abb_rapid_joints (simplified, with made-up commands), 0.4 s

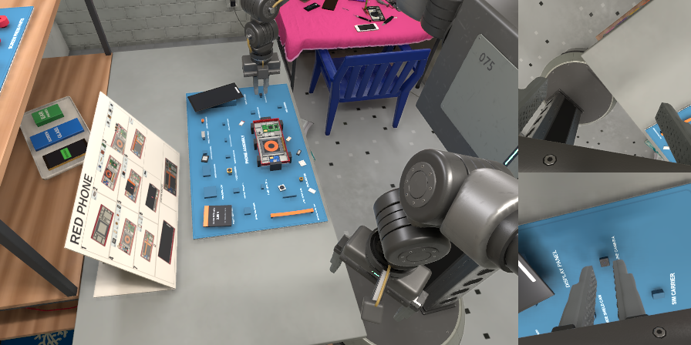R joints 86 75 -108 99 -68 -5 28, 401 -549 44, 0 0 -100, -100 8 0, 19. L joints 124 27 -117 133 -62 16 -132, 402 189 245, 0 0 -100, 59 -81 0, 110. Torso joints 752. Base. Camera 623 349 836, -14 -58 -80, -97 23 0
T_ROB_R: MoveAbsJ [85.8,74.8,-108.3,99.0,-68.2,-4.7,28.3], v10, fine, tool0;
T_ROB_R: g_MoveTo 18.8;
T_ROB_L: MoveAbsJ [124.4,26.8,-117.0,132.7,-62.3,15.7,-131.7], v10, fine, tool0;
T_ROB_L: g_MoveTo 110.0;
Set_torso [752.4];
Set_base [0.0,0.0,0.0];

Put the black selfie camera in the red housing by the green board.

T_ROB_R: MoveAbsJ [85.1,74.7,-108.4,98.7,-67.4,-4.8,28.0], v10, fine, tool0;
T_ROB_L: MoveAbsJ [124.4,26.8,-117.0,132.7,-62.3,15.6,-131.7], v10, fine, tool0;
